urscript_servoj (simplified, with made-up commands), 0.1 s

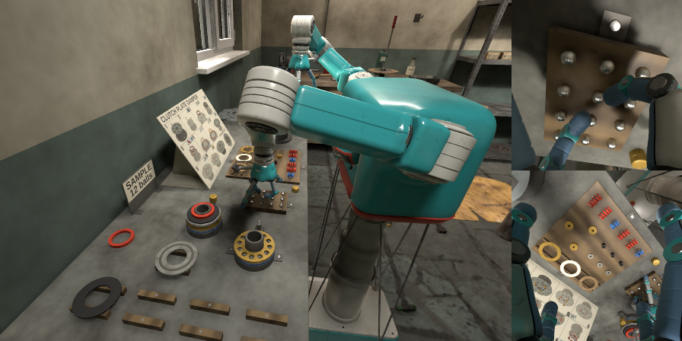R joints 91 87 -45 130 128 -106 -18, 280 -292 1152, 0 0 -100, 0 100 0, 126, tips 0 -72 123, 71 0 123, 0 71 123, -71 0 123. L joints 107 31 -107 108 -79 56 55, 374 56 882, 0 1 -100, 82 -57 -1, 20, tips 0 17 111, 96 0 109, 0 -16 111, -96 0 108. Torso joints 429. Camera 318 713 1366, 11 -85 -51, -99 -13 1
right: servoj([1.5886, 1.5253, -0.7872, 2.2721, 2.2311, -1.8540, -0.3080])
right: rq_move(0)
right: set_thumb([0.000, -0.072, 0.123])
right: set_index([0.071, 0.000, 0.123])
right: set_middle([0.000, 0.071, 0.123])
right: set_ring([-0.071, 0.000, 0.123])
left: servoj([1.8644, 0.5402, -1.8729, 1.8777, -1.3856, 0.9791, 0.9683])
left: rq_move(215)
left: set_thumb([0.000, 0.017, 0.111])
left: set_index([0.096, 0.000, 0.109])
left: set_middle([0.000, -0.016, 0.111])
left: set_ring([-0.096, 0.000, 0.108])
set_torso([0.429])

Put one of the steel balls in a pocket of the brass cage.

right: servoj([1.5881, 1.5261, -0.7870, 2.2722, 2.2312, -1.8537, -0.3087])
left: servoj([1.8440, 0.5247, -1.8854, 1.8683, -1.4144, 0.9595, 0.9819])
left: rq_move(219)
left: set_thumb([0.000, 0.014, 0.111])
left: set_middle([0.000, -0.015, 0.111])
